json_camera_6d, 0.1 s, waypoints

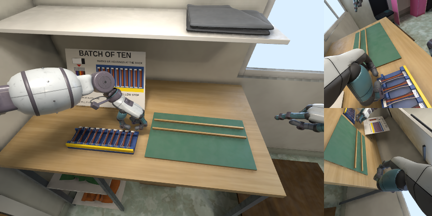R 534 64 602, 9 34 94, -80 -54 27, 0, tips 45 96 117, 41 136 150, 8 50 80. L -135 96 723, -8 79 61, -100 -6 -6, 7, tips 25 -39 133, 26 -77 135, 9 -55 92. Base. Head 0 46. Camera 630, 0 -70 -72
{"right": {"position": [0.534, 0.064, 0.602], "rotation": [-0.595, 0.774, -0.217, -0.798, -0.537, 0.273], "gripper": 0.000, "thumb": [0.045, 0.096, 0.117], "index": [0.041, 0.136, 0.150], "middle": [0.008, 0.050, 0.080]}, "left": {"position": [-0.135, 0.096, 0.723], "rotation": [0.009, 0.614, -0.789, -0.997, -0.058, -0.057], "gripper": 0.007, "thumb": [0.025, -0.039, 0.133], "index": [0.026, -0.077, 0.135], "middle": [0.009, -0.055, 0.092]}, "base": [0.000, 0.000, 0.000], "head": [-0.001, 0.798]}

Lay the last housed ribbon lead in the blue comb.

{"right": {"position": [0.534, 0.064, 0.602], "rotation": [-0.595, 0.774, -0.217, -0.798, -0.537, 0.273], "gripper": 0.000, "thumb": [0.045, 0.097, 0.117], "index": [0.041, 0.136, 0.149], "middle": [0.008, 0.050, 0.080]}, "left": {"position": [-0.135, 0.090, 0.716], "rotation": [0.010, 0.615, -0.789, -0.997, -0.052, -0.053], "gripper": 0.007, "thumb": [0.025, -0.039, 0.134], "index": [0.026, -0.077, 0.135], "middle": [0.009, -0.055, 0.092]}, "base": [0.000, 0.000, 0.000], "head": [0.003, 0.800]}
